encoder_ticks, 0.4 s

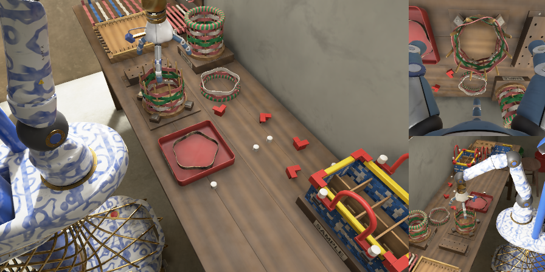R joints -23 13 0 104 0 64 -37, 444 161 191, 0 -1 -100, 49 87 -1, 142, tips 0 -96 138, 84 48 137, -83 48 138. Torso joints 475. Base. Camera 195 -593 757, 29 56 -77, 88 -48 -1
1786,2198,2047,3226,2046,2772,1622,142,0,-96,138,84,48,137,-83,48,138,475,0,0,2048

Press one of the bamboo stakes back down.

1779,2218,2051,3201,2045,2777,1633,142,0,-80,147,71,41,146,-68,39,147,475,0,0,2048
